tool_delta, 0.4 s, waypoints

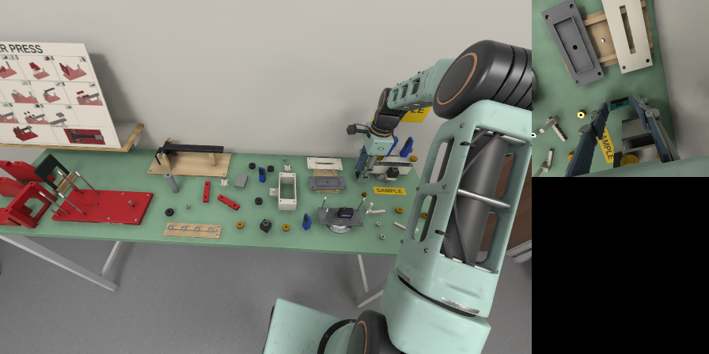R 346 619 543, 0 100 -1, 7 1 100, 52. Base. Camera 653, 0 77 64, 100 0 0

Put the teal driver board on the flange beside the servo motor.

R500500499500500500475
